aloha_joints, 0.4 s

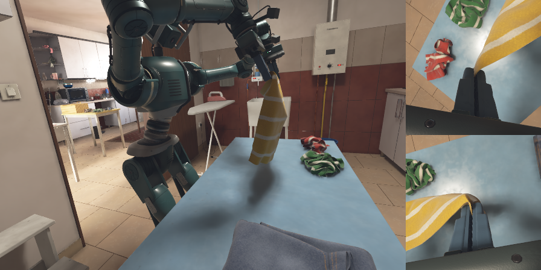R joints 124 41 -101 104 -85 84 -117, 502 -162 1174, 43 0 -90, -1 -100 0, 2. L joints 96 36 -65 99 82 -108 -9, 502 162 1168, 33 -1 -94, -88 -37 -30, 2. Torso joints 415. Base. Camera 579 -784 1172, -41 88 -25, 91 41 -8
[1.670, 0.636, -1.132, 1.732, 1.427, -1.880, -0.161, 0.02, 2.159, 0.709, -1.758, 1.810, -1.484, 1.462, -2.051, 0.02, 0.415, 0.000, 0.000, 0.000]

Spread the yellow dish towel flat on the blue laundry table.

[1.707, 0.633, -1.163, 1.724, 1.441, -1.882, -0.184, 0.00, 2.153, 0.715, -1.757, 1.809, -1.477, 1.460, -2.076, 0.00, 0.415, 0.000, 0.000, 0.000]
